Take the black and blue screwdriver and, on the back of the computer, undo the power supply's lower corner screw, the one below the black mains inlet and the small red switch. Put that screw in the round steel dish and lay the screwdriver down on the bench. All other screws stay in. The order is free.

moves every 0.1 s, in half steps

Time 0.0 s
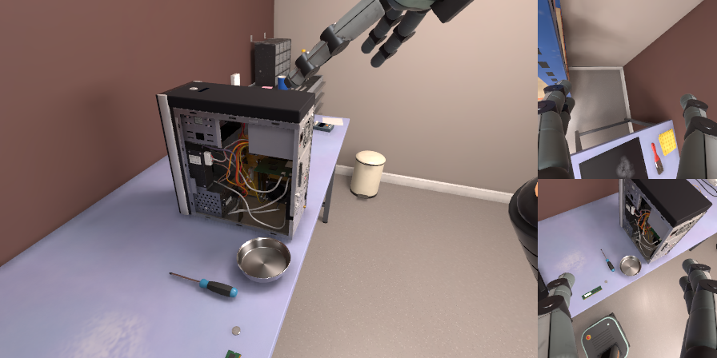C532 R522511337460573555575491566126t500425646i512574647m488574647e623488311 L394522111439573470424457549126t500575645i512426647m488426647e495514098

R501500502 L501498502
hold
L503498500
hold
R503498500
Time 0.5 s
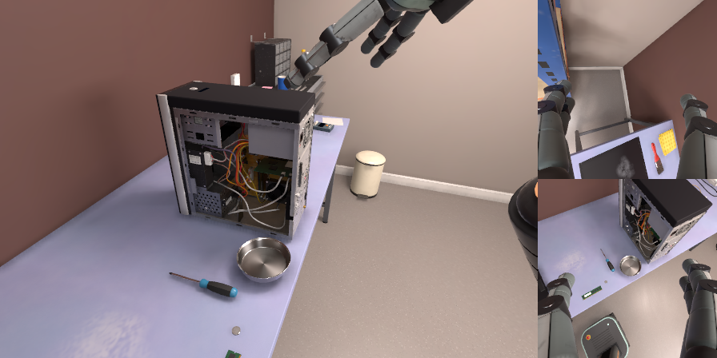C532 R522511337460573555575491566126t500425646i512574647m488574647e623488312 L394522111439573471424457549126t500575645i512426647m488426647e495514098

hold
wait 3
R501500502
R497502503497500500500
R491506502492500497500
R476516505481500493500t500504501i500497501m500497501
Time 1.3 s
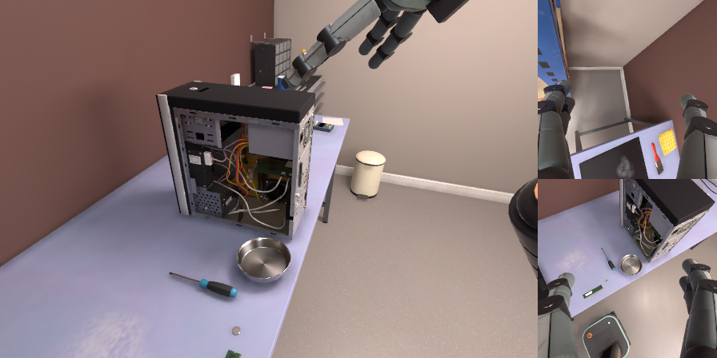C532 R521512337461575553575492566126t500425646i512574647m488574647e621486312 L395522111439573471424457549126t500575645i512426647m488426647e495514098

R457528508472500490500t500503500i500497500m500497500
R441538512464502486500t500505501i500496501m500496501
R434546513457502484500t500511503i500491502m500491502
R431550512454504484500t500501500i500501500m500501500
R431554515453504486500t500506501i500495501m500495501
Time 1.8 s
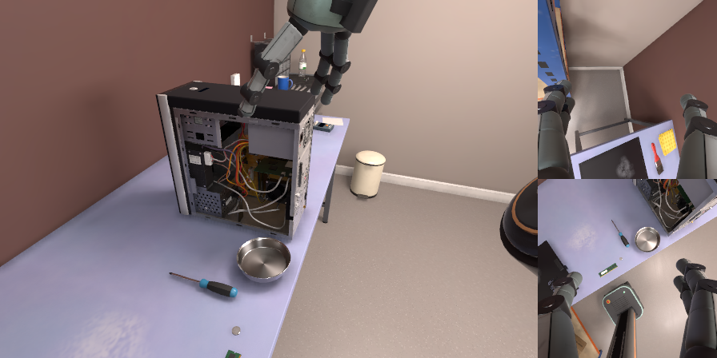C532 R506523339473593523576506565115t500434648i512567648m488567648e601475324 L394522111439573471424457549126t500575645i512426647m488426647e495514098

R432558517453506488500t500497497i500501498m500501498
R435560517452506494500t500500498i500499498m500499498
R434562518452508497500t500500498i500499498m500499498
R435566520453510501500t500504499i500497499m500497499
R436568518454512505500t500503501i500498501m500498501
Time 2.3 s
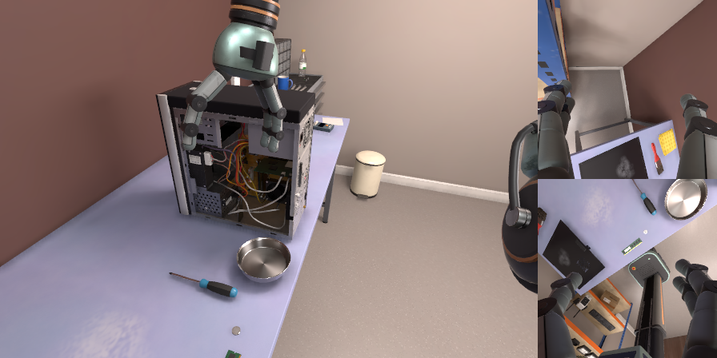C532 R487540342479596481581528552112t500435645i512564646m488564646e577475339 L394522111439573470424457549126t500575645i512426647m488426647e495515098

R441572517454514508500t500510502i500492502m500492502
R445574516457516511500t500501500i500498500m500498500
R452574515459520514500t500506501i500493501m500493501
R459574514459524517500t500497499i500500499m500500499
R467572513461526519500t500501499i500498499m500498499
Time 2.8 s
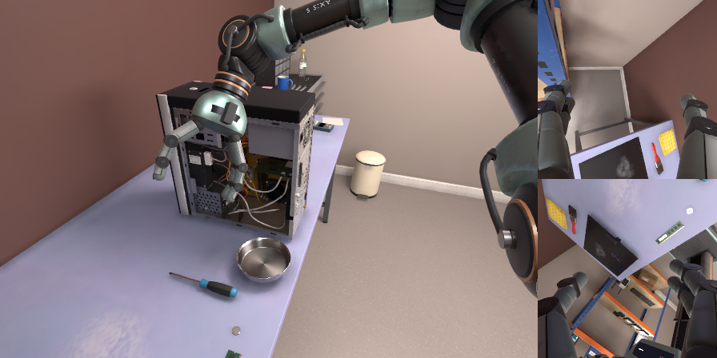C532 R471561346464578448583552521100t500441647i512558648m488558648e564490353 L394522111439573470424457549126t500575645i512426647m488426647e495515098

R475568514466530519500t500501499i500498499m500498499
R479568513469532519500t500503499i500497499m500497499
R486564512472534519500t500504500i500496500m500496500
R491564514475538520500t500502500
R495562512475540520500t500511501i500491501m500491501
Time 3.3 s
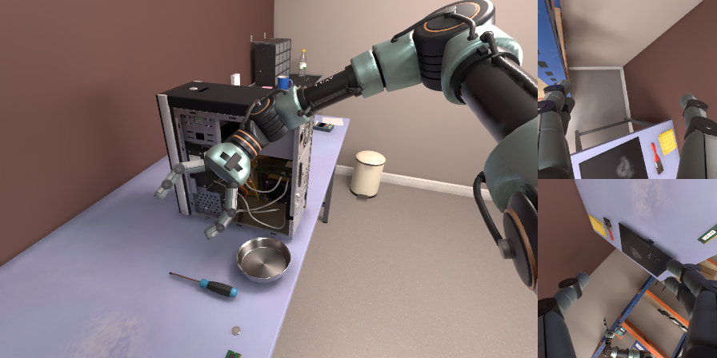C532 R464579350435552445571567479093t500444646i512554647m488554647e571512361 L394522111439573471424457549126t500575645i512426647m488426647e494515098

R498560513476540515500t500503500i500495500m500495500
R501556513479540513500t500502500
R501550510482538510500t500499499i500499499m500499499
R500542506484534509500t500501500i500498500m500498500e527554492
R502538506486534505500t500503500e507516496
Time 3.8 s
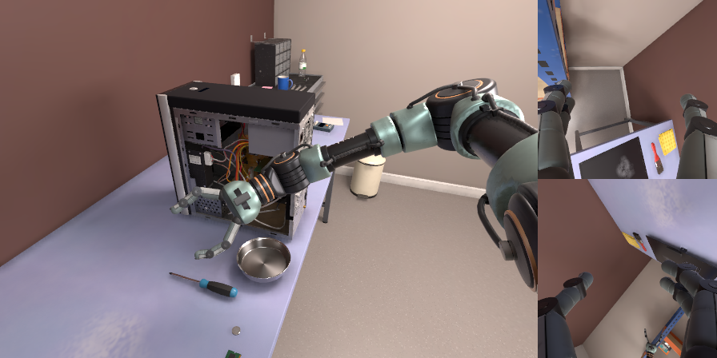C532 R463593354413533464549566444083t500449646i512548646m488548646e583536361 L395522112439573470424457549126t500575645i512426647m488426647e495514098

R507538508487532501500t500506500i500494500m500495500e517530493
R507540508484534500500t500501500i500499500m500499500
R505544506482540500500t500502500i500498500m500498500
R505536503483536499500t500509500i500493500m500492500
R505526503486526496500t500503499i500498499m500498499
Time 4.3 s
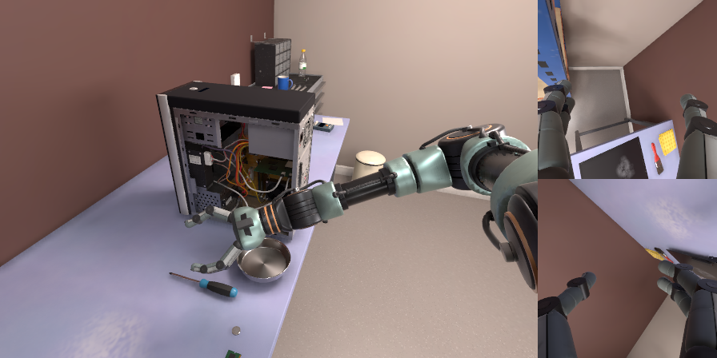C532 R464604356405530489526556421073t500454646i512544647m488544647e591554355 L394522111439573470424457549126t500575645i512426647m488426647e494515098

R503518503489520496500t500505500i500495500m500495500
R503518500490516495500t500498499i500502499m500502499
R503518500490516495500t500500498i500500498m500500498
R505522503486524496500t500501500i500501500m500501500
R508530506479534492500t500499499i500501499m500501499
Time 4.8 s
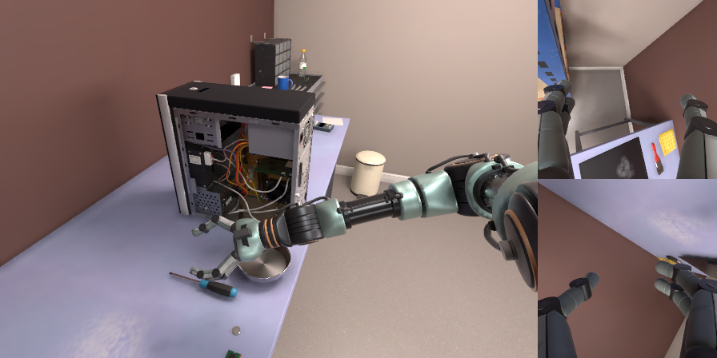C532 R464611357406534504513546412068t500457644i512542645m488542645e594565350 L394522111439573470424457549126t500575645i512426647m488426647e494515098

R511536506475540487500t500503496i500499498m500499498
R512538508473540484500t500508499i500494499m500493499
R512538508473536484500t500502497i500496494m500496494
R515540511472536480500t500503496i500499499m500499499
R516542512473534476500t500505498i500497500m500498500
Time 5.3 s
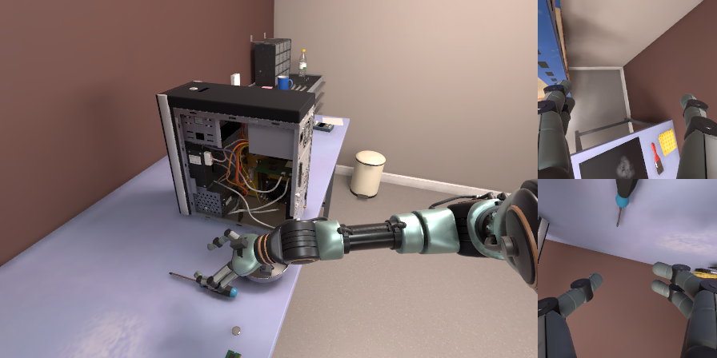C532 R467622360418551525484522404058t500462641i512537641m488537641e594579340 L394522111439573470424457549126t500575645i512426647m488426647e494515098

R518542514473530473500t500499498i500498494m500498494
R519542513471524470500t500500495m500498493
R521540511470520465500i500499493m500499493
R521534508473514466500t500501495i500498493m500498493
R517526504476510470500i500497495m500496495
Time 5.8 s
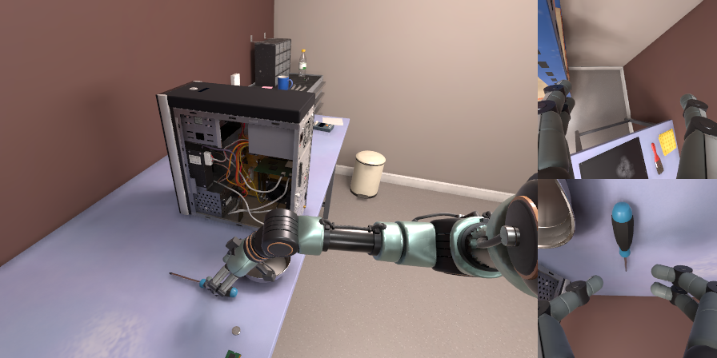C532 R472634363442578524467505406053t500464635i512534634m488534634e585587337 L394522111439573470424457549126t500575645i512426647m488426647e494515098

R513516499483504480500t500501498
R510506499489502488500t500502497
Rt500503497
R503498500499500498500t500502501i500498500m500499500
Rt500498502i500499500m500499500
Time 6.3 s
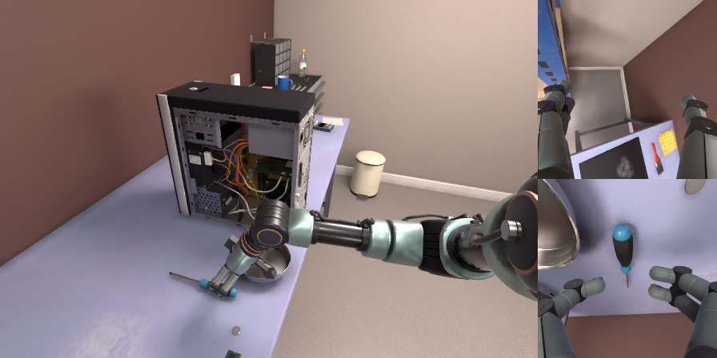C532 R474636363451586518465500406047t500467631i512531631m488531631e581588338 L394522111439573470424457549126t500575645i512426647m488426647e494515098

Rt500500501
Rt500502497m500501500
Rt500502497m500501500
hold
R504498502
hold
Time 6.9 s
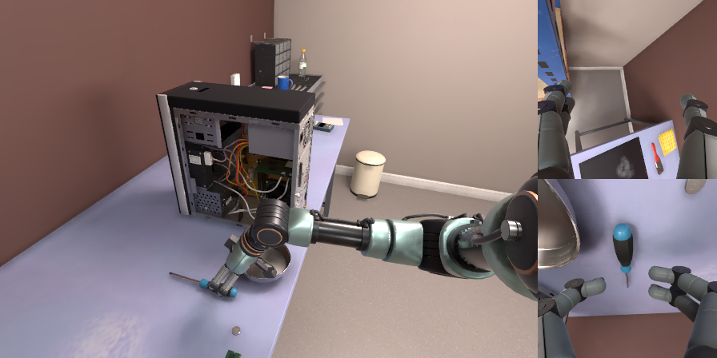C532 R474636363451586518466500406046t500468629i512530631m488531631e581588338 L394522111439573470424457549126t500575645i512426647m488426647e494515098

hold
R497504503
R490514506t500499501
R474530512t500501501i500498500m500498500
R464544516t500502500i500499500
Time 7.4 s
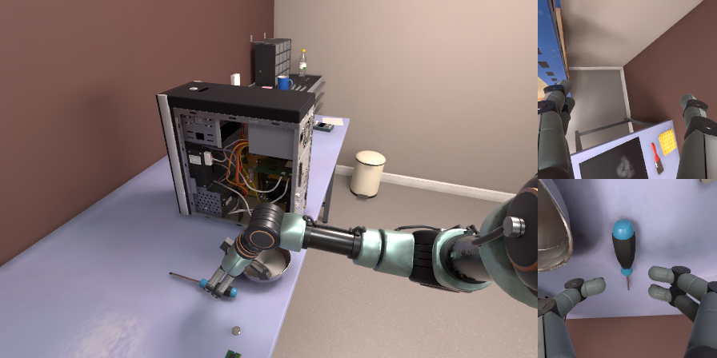C532 R470641365451586517466500406045t500468630i512530631m488530631e577592335 L394522111439573470424457549126t500575645i512426647m488426647e494515098

R462548517502500499500t500501500i500498500
R466548516t500506498i500494499m500494499 L503498500
R481540509t500502500i500499500m500499500
R494532502500500500500t500506498i500497499m500496499
R501520502t500502500i500499500m500498500
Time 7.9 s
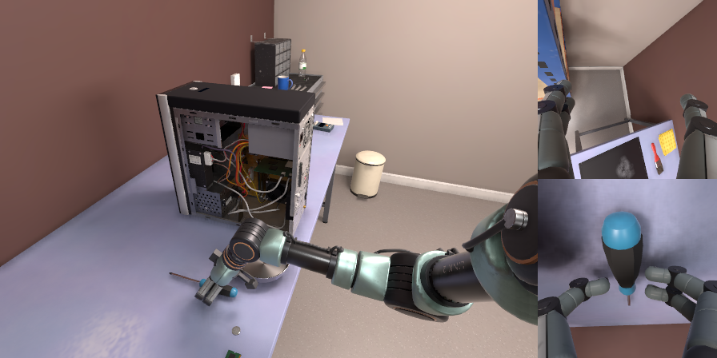C532 R464653368452586517466500406036t500473629i512526630m488526630e566599327 L394522111439573470424457549126t500575645i512426647m488426647e494515098

R501510502t500502499i500497499
Rt500500501i500499501
Rt500501500i500498500m500498500
Rt500505499i500496499m500495499
R503500500t500510496i500492497m500491497
Rt500513495i500489496m500489496
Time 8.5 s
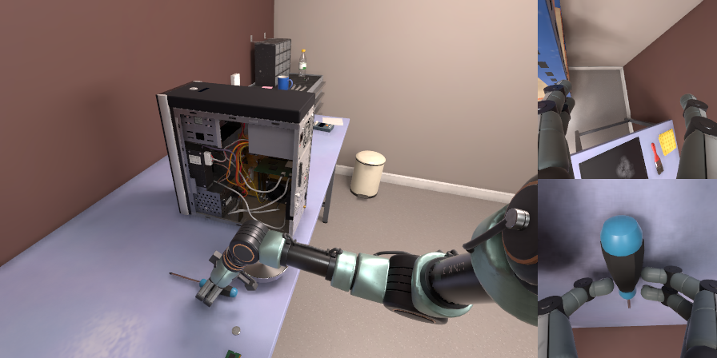C532 R464654368452586518466500406025t500479628i512521629m488521629e565600326 L394522111439573470424457549126t500575645i512426647m488426647e494515098

Rt500511496i500490497m500490497
Ri500491497m500493498
Rt500509496i500490497m500493498
Rt500510495i500490497m500492497
Rt500511495i500489497m500491497
Rm500490496
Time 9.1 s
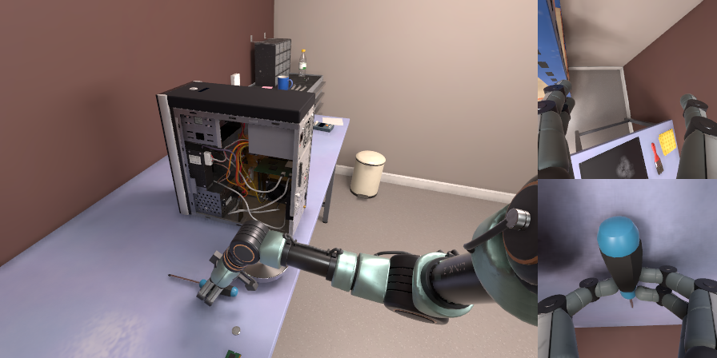C532 R464653368452586518466500406017t500483628i512518630m488516629e565600326 L394522111439573471424457549126t500575645i512426647m488426647e494515098

Rt500512494i500488495
hold
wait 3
R501498502 L503494500
R501488502e500490500 L503486500e503484500
R501474502e499474498 L504472502e499478498
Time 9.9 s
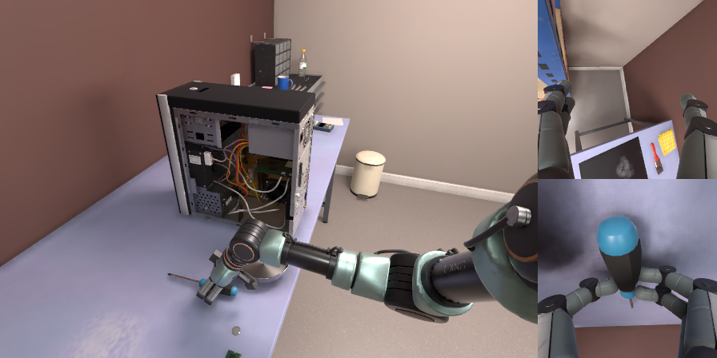C532 R464652368452586518466500406017t500482628i512517630m488516629e565599326 L394520111439573470424457549126t500575645i512426647m488426647e495513098

R503458500e499460498 L504458502e500462500
R502448499e500454500 L504450499e507438502
R503444500e501456504 L504444499e512424505
R503450500e500458503 L506450500e508440503
R503456500e498460501 L504456502e501456502
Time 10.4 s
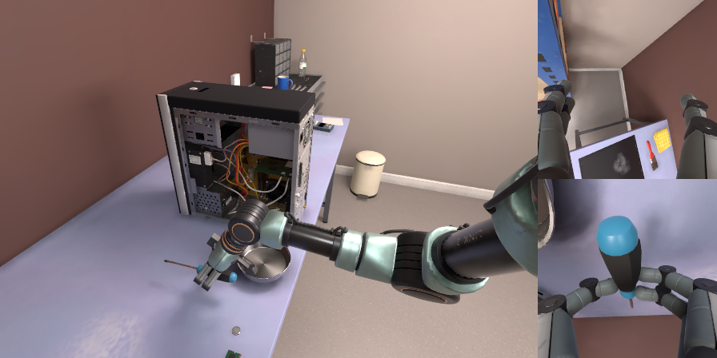C532 R464639368452586518466500406017t500482628i512517630m488516629e566587327 L395507111439573470424457549126t500575645i512426647m488426647e496498099

R503458500e497460500 L501460502e500460500
R500458500e497458500 L502458499e500458500
R502456499e497458500 L504456499e500456500
R503452500e498456501 L504454499e501452502
R504458502e499458498 L506458500e497460500
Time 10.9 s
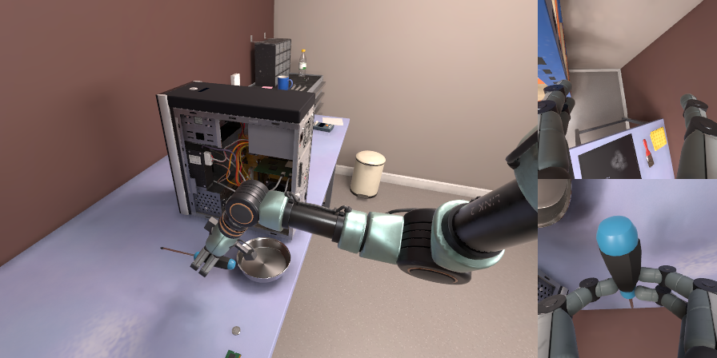C532 R464627368452586518466500406017t500482628i512517630m488516629e566576327 L394496111439573470424457549126t500575645i512426647m488426647e496486099

R503460500e499460498 L506458500e497464500
R502456499e497458500 L503456500e500456500
R502458499e499458498 L503460500e497464500
R503470500e496464495 L503472500e486492496
Re496480495 L503486500e489504496
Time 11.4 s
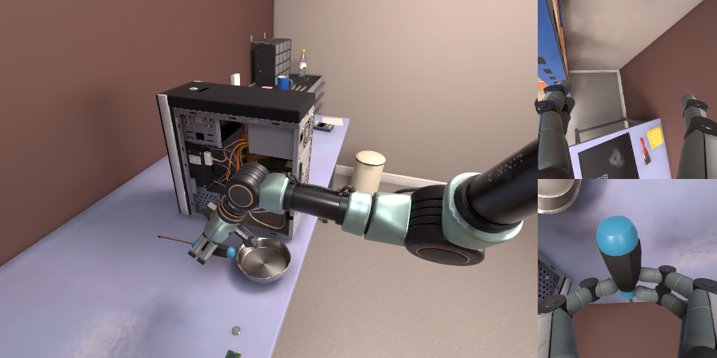C532 R464618368452586518466500406017t500482628i512517630m488516629e565565326 L394486112439573471424457549126t500575645i512426647m488426647e495479098

hold
L504498499
hold
R503496500
R503496500
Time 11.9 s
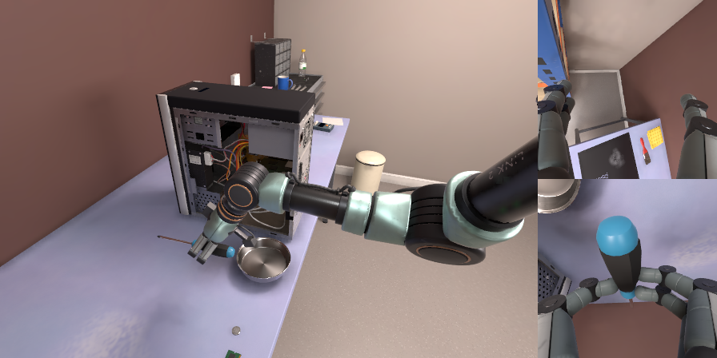C532 R464618368452586518466500406017t500482628i512517630m488516629e565564326 L394486111439573470424457549126t500575645i512426647m488426647e495479098

R507496502502500499500
R513496502504500499500
R531494505512502495500
R550490509522502492500
R569486512529502488500
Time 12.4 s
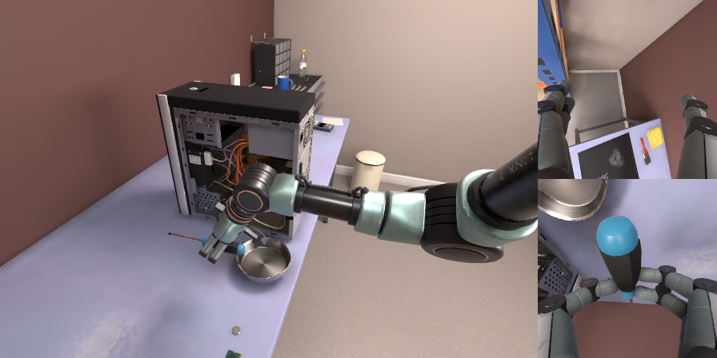C532 R472617369456585528465513407017t500482628i512517630m488516629e571564326 L394486111439573470424457549126t500575645i512426647m488426647e495479098

R581484514536504487500
R587482517541504486500
R588482516541504486500
R585482516539504487500
R584484514538504488500
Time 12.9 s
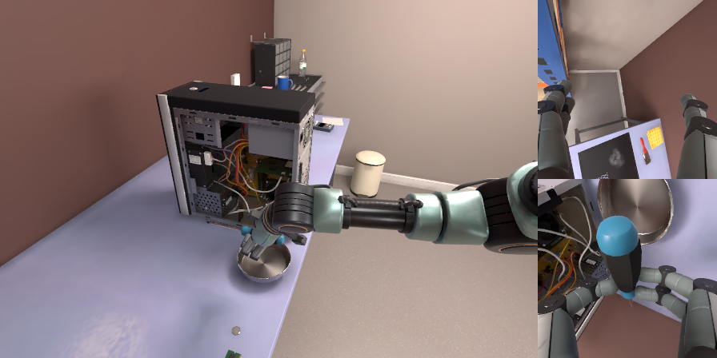C532 R495612374468574559466550420017t500483628i512517630m488516629e589560325 L394486111439573470424457549126t500575645i512426647m488426647e495479098

R586484513536506487500
R587484511536506487500
R587484511536504487500
R588482513536504487500
R591478513539504487500
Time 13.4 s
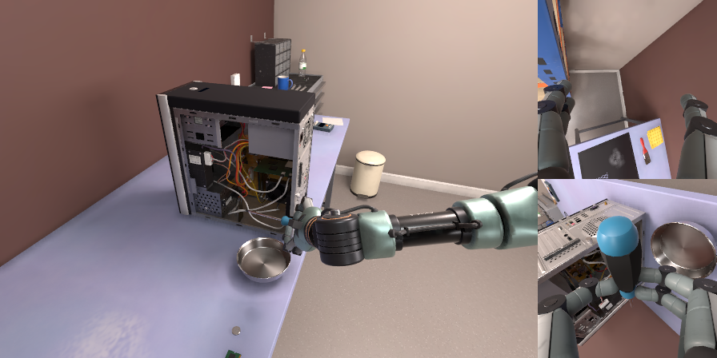C532 R519607378479553582471577443017t500483628i512517630m488516629e605552322 L394486111439573471424457549126t500575645i512426647m488426647e495478098

R590476512539502487500
R594476513539500484500
R593476515539498484500
R597474516541498486500
R595474518542498487500
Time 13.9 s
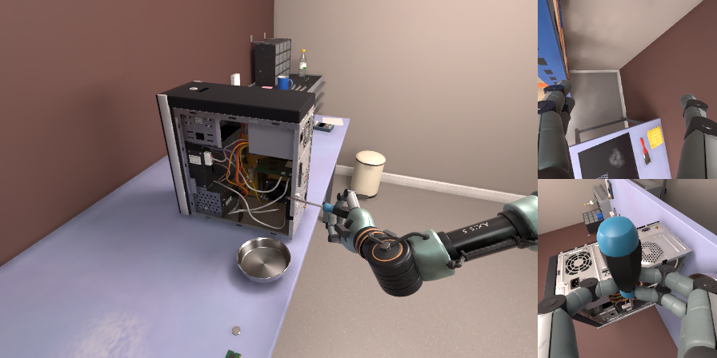C532 R544600382483522596484596476017t500483628i512517630m488516629e617542320 L394486111439573470424457549126t500575645i512426647m488426647e495478098

R591472524543498486500
R583470534543498486500
R565464550545496487500
R540462561543496489500
R518464566539496490500
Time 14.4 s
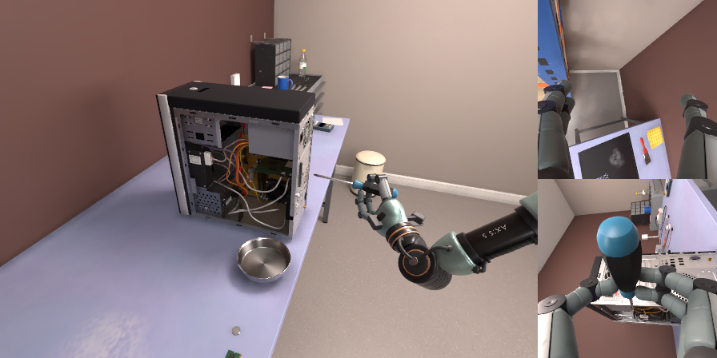C532 R561590395479484596496599515017t500483628i512517630m488516629e620536322 L395486111439573471424457549126t500575645i512426647m488426647e495478098

R502468562532496491500
R496476546523496493500
R495484528512498495500
R499492511504500499500
R501496502i500489496m500490495
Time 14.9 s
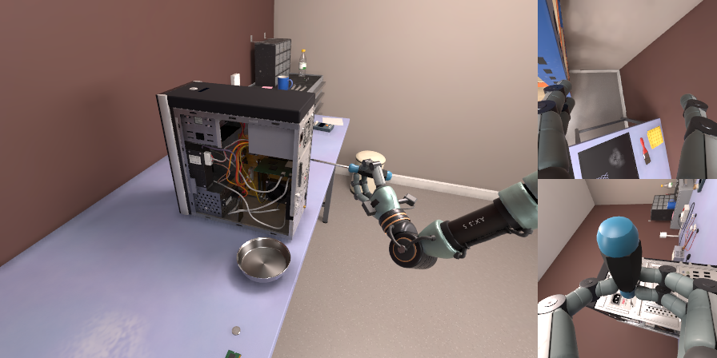C532 R560585404476471593500595530017t500483628i512517630m488516629e615538326 L394486112439573470424457549126t500575645i512426647m488426647e495478098

hold
hold
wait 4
R502500499
hold
hold
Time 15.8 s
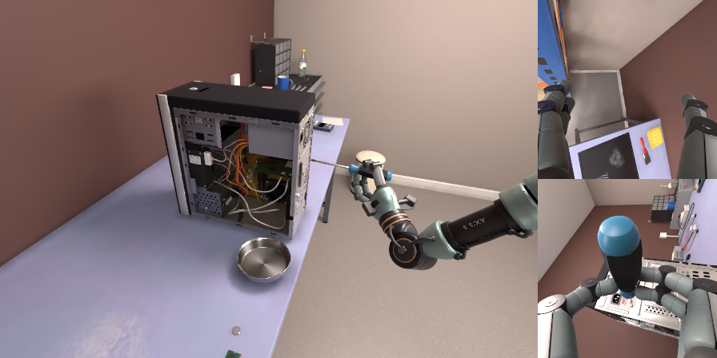C532 R560585404476471593499596530017t500483628i512518630m488516629e615539326 L394486111439573470424457549126t500575645i512426647m488426647e495478098

hold
R498498501
R493498504
R490498504
R490498504
R490498504
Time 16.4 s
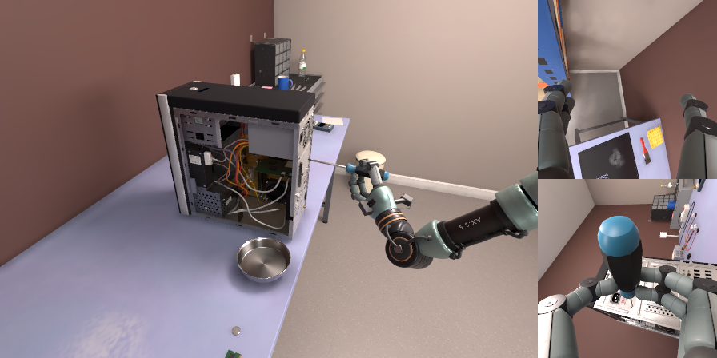C532 R558585404476471593499596530017t500483628i512518630m488516629e614540326 L394486111439573470424457549126t500575645i512426647m488426647e495478098

R491500502
R491500502
R491498502
R494498502
R494498502
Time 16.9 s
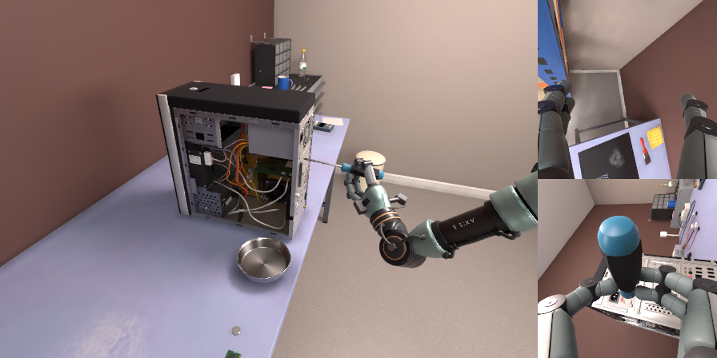C532 R555585405476471593499596530017t500483628i512518630m488516629e613541326 L394486111439573470424457549126t500575645i512426647m488426647e495478098

R494498502
R496498501
R496500501
R496498501
R498498501
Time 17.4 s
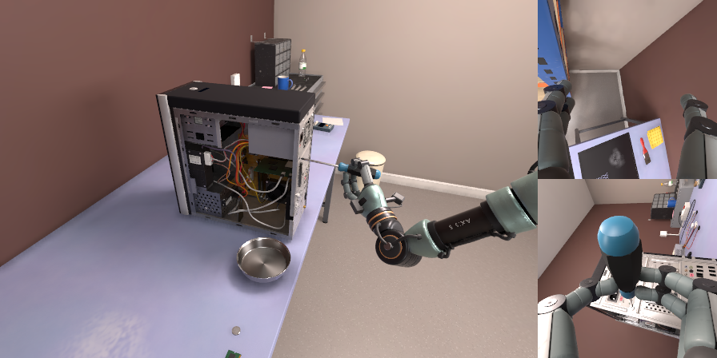C532 R554585406476471593499596530017t500483628i512518630m488516629e612542326 L394486111439573470424457549126t500575645i512426647m488426647e495478098

R498498501
R496498501
R496498501
hold
R496500501
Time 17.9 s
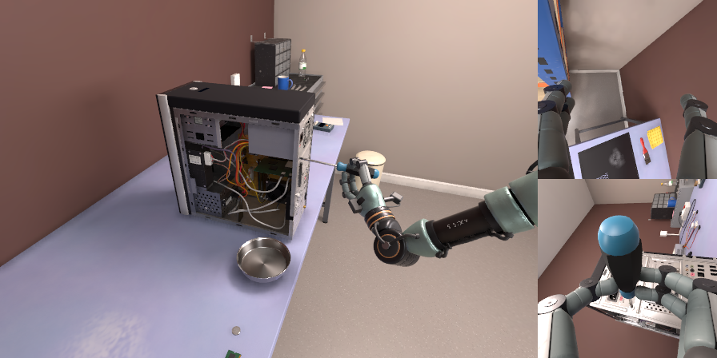C532 R553585406476471593499596530017t500483628i512518630m488516629e612542326 L395486111439573470424457549126t500575645i512426647m488426647e495478098

R494500502
R500498500
hold
R500498500
hold
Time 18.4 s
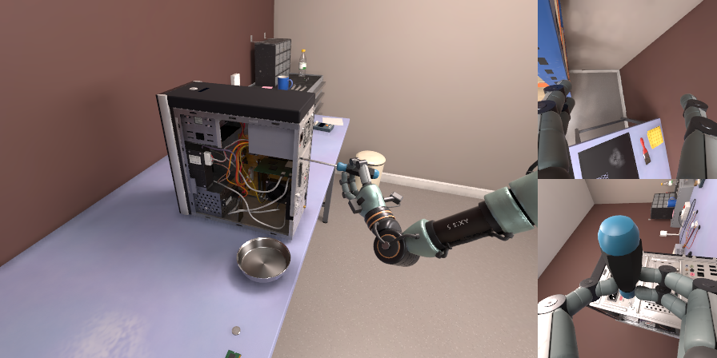C532 R553585406476471593500596530017t500483628i512518630m488516629e612542326 L395486111439573470424457549126t500575645i512426647m488426647e495479098

hold
hold
hold
hold
R498498501
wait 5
R498498501500496497500
R498498501499492496500
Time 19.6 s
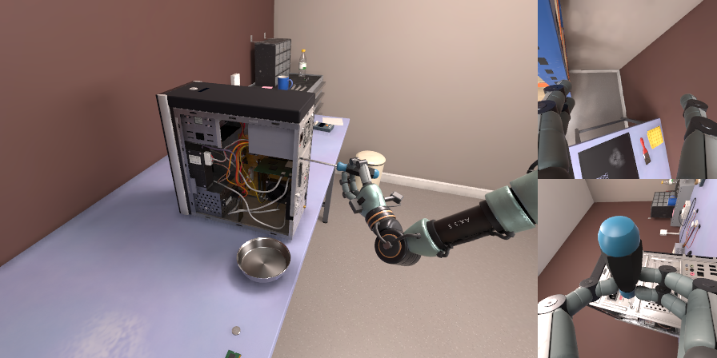C532 R553585406474472592500596530017t500483628i512518630m488515629e612542326 L395486111439573470424457549126t500575645i512426647m488426647e495478098

R498498501499488496500
R497498500500484494500
R497498500499478493500
R496498501498474491500i500489495m500489494
R496498501497468487500
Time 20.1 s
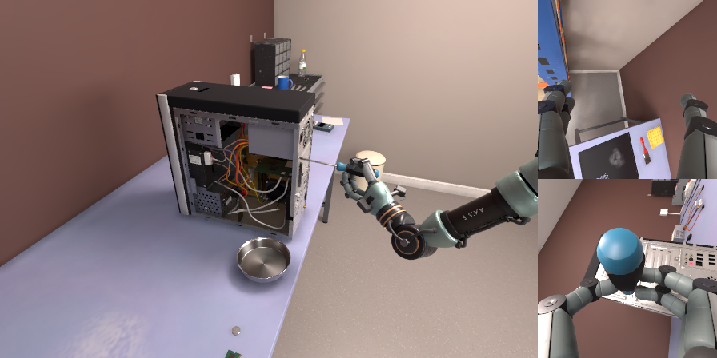C532 R552585406456475586501596528017t500483628i512517629m488515630e614535330 L395486111439573470424457549126t500575645i512426647m488426647e495478098

R497498500498464486500
R497498500497458484500
R497496500498456483500
R497496500497454481500t500513494i500488496
R496498501495456483500
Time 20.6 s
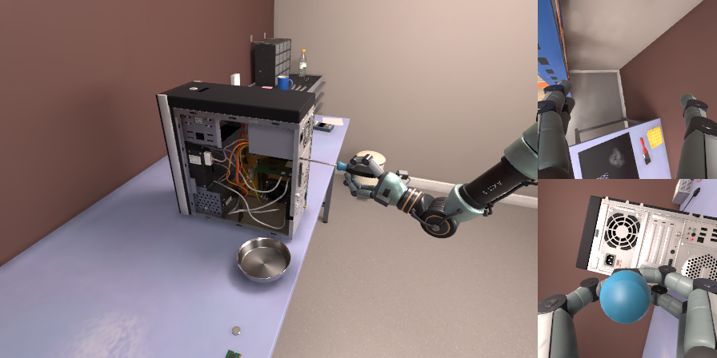C532 R551585405423486563505596527013t500484629i512517629m488509627e614523338 L395486111439573470424457549126t500575645i512426647m488426647e495478098

R496498501497458484500
R496498501497460484500t500513493i500486496m500497499
R496498501498466486500
R494496500498472489500
R494496500499476490500
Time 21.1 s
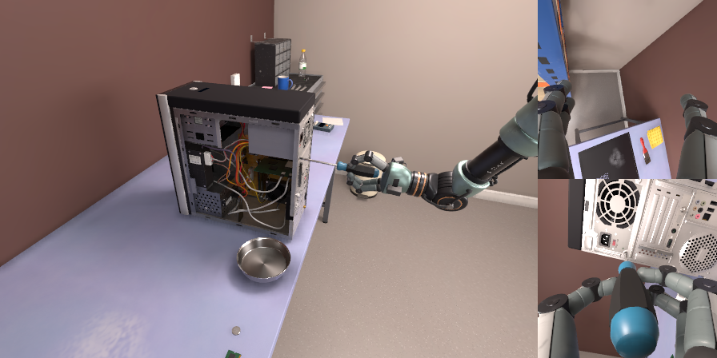C532 R551585404407497536508596526011t500485629i512518629m488508627e611518343 L395486112439573470424457549126t500575645i512426647m488426647e495478098

R494496500499480493500
R494496500500484494500
R494498500499488496500t500513493i500484495m500495498
hold
hold
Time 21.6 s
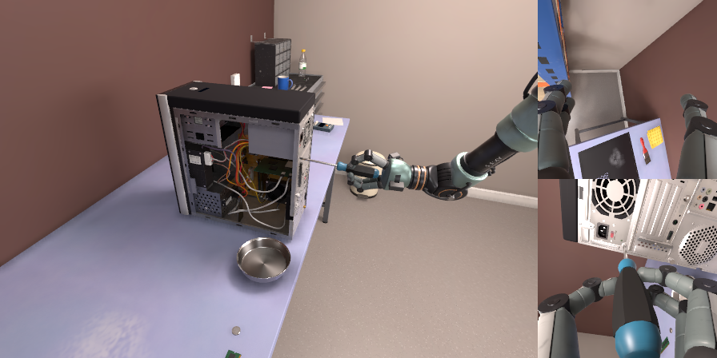C532 R551586404404501527509596527010t500486629i512518630m488508628e609519344 L395486112439573470424457549126t500575645i512426647m488426647e495478098

R494496500
hold
Rt500509495i500487496m500497498
Rt500503498i500495499m500499499
R496498498t500499500i500500501m500501500
Rt500498500i500502500m500502500
R496496501501500502500t500497500i500503500m500504500
R497494503503502503500t500496500i500504500m500505500
R500494503503506503500t500494500i500506500m500512501
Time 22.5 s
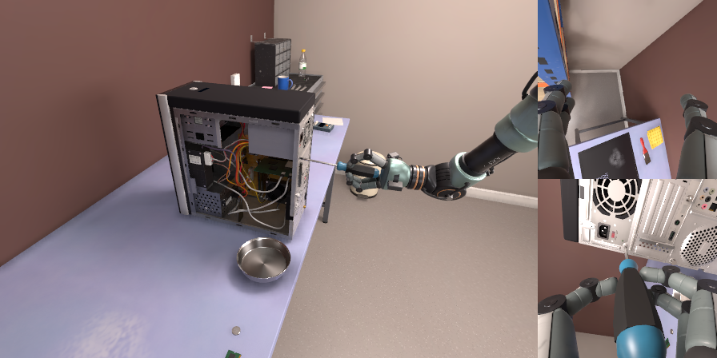C532 R550585404404500527508596527018t500482629i512522630m488512628e609519344 L394486112439573470424457549126t500575645i512426647m488426647e495478098

R501494504501506504500i500505500m500513502
R501494504501506504500t500497501i500504500m500512502
R500496503m500505502
R494498502t500502501i500501500
R493498504500502500500t500505499i500498499m500497500
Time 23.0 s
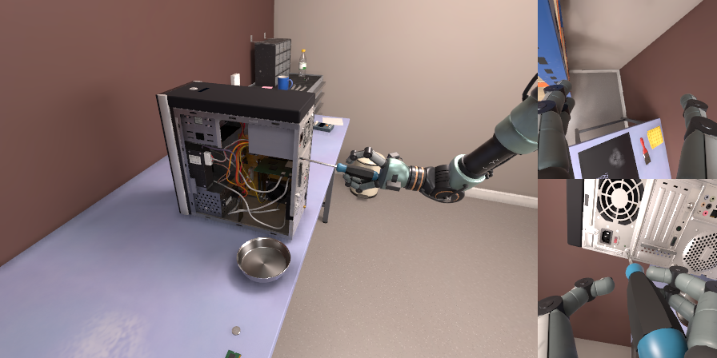C532 R550584406405498531507596528032t500478630i512528631m488525631e609519344 L395486112439573470424457549126t500575645i512426647m488426647e495478098

R493496504t500507498i500495499m500495499
R493496501t500508496i500493498m500493497
R492498499t500506497
hold
R497498500t500502500
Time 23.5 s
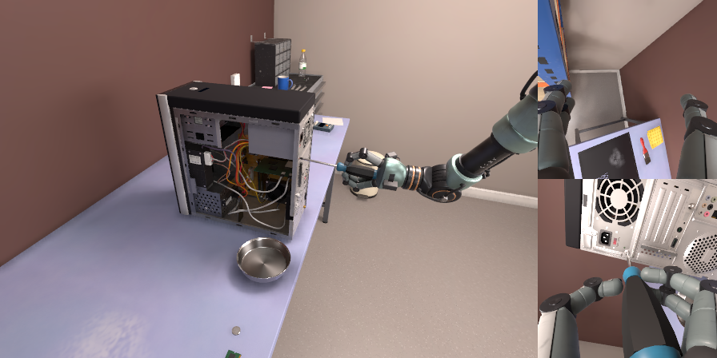C532 R549584406405498532507596528017t500487626i512522629m488519629e609519344 L395486112439573470424457549126t500575645i512426647m488426647e495479098

R496496501i500498499m500496499
R493496501t500502500i500497500
Ri500497500m500495500
Rt500502500i500497500
Rt500502499i500496499m500495499
Rt500503499m500495499
Rt500504498i500495498m500493498
